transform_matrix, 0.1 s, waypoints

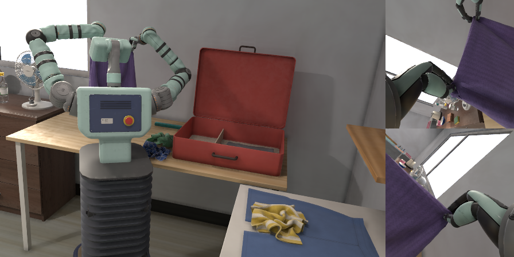R 562 -139 509, 47 20 -86, 79 35 51, 0, tips 12 36 102, 14 50 104, 4 49 104. L 473 66 509, 46 20 -86, -88 23 -41, 0, tips 13 -37 102, 14 -50 105, 4 -46 103. Base. Camera -1589 150 748, 90 -30 -31, -29 -95 8
right matrix: -0.404 0.787 0.466 0.562 0.915 0.351 0.200 -0.139 -0.006 0.507 -0.862 0.509; gripper: 0.000; thumb: 0.012 0.036 0.102; index: 0.014 0.050 0.104; middle: 0.004 0.049 0.104
left matrix: -0.120 -0.880 0.460 0.473 -0.951 0.235 0.200 0.066 -0.284 -0.414 -0.865 0.509; gripper: 0.000; thumb: 0.013 -0.037 0.102; index: 0.014 -0.050 0.105; middle: 0.004 -0.046 0.103
base: 0.000 0.000 0.000

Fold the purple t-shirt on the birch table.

right matrix: -0.409 0.788 0.461 0.563 0.913 0.357 0.199 -0.140 -0.008 0.502 -0.865 0.508; thumb: 0.016 0.057 0.091; index: 0.016 0.032 0.097; middle: 0.004 0.041 0.100
left matrix: -0.117 -0.882 0.456 0.473 -0.952 0.231 0.202 0.066 -0.283 -0.411 -0.867 0.509; thumb: 0.016 -0.057 0.091; index: 0.017 -0.031 0.096; middle: 0.004 -0.042 0.101
base: 0.000 -0.001 0.001
